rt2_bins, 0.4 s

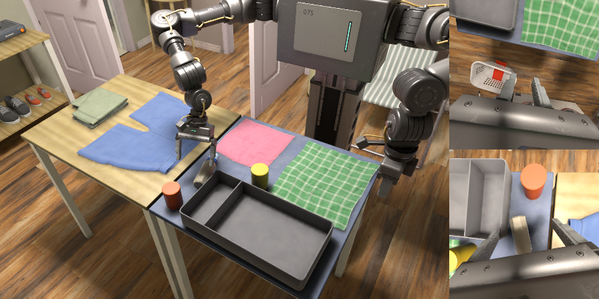R 597 -232 110, 42 12 -90, 28 -96 0, 110. L 509 344 216, 0 0 -100, -100 3 0, 33. Camera 1206 373 913, -59 -46 -67, -56 82 -7

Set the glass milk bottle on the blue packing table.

0 113 135 123 128 128 126 93 128 128 128 128 128 128 178
